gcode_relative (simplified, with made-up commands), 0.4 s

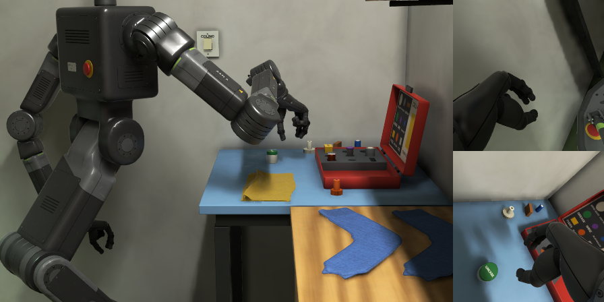R 480 -235 889, 1 0 -100, 99 -12 1, 46, tips 15 16 124, 24 78 125, 6 77 125, -10 40 66, -22 39 60. L 71 254 488, 28 5 -96, -95 -16 -28, 16, tips 15 -31 124, 23 -62 125, 7 -63 125, -10 -40 66, -21 -39 59. Base. Camera -880 -1613 1274, 61 76 -22, 78 -63 -2

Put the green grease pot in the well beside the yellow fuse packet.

T1 G91 G1 X-28.1 Y36.0 Z-24.3 A0.0 B0.3 C2.9 S46.5
T2 G91 G1 X-0.1 Y0.4 Z-0.2 A0.0 B0.0 C0.0 S16.7
